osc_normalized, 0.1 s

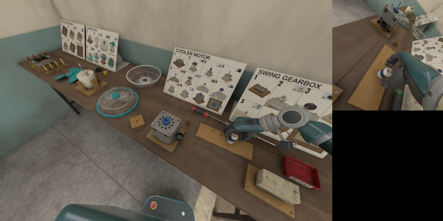R 448 -251 56, 0 1 -100, 25 97 1, 44, tips 15 17 124, 24 76 125, 6 77 125, -10 40 66, -21 39 60. Base. Camera 128 11 558, 63 14 -76, 20 -98 0

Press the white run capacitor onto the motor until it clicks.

[0.000, 0.000, 0.000, 0.000, 0.000, 0.000, 0.11, 0.001, 0.018, -0.002, 0.000, -0.012, 0.001, 0.000, -0.016, 0.000, 0.000, 0.000, 0.000, 0.000, 0.000, 0.000, 0.000, 0.000, 0.000]
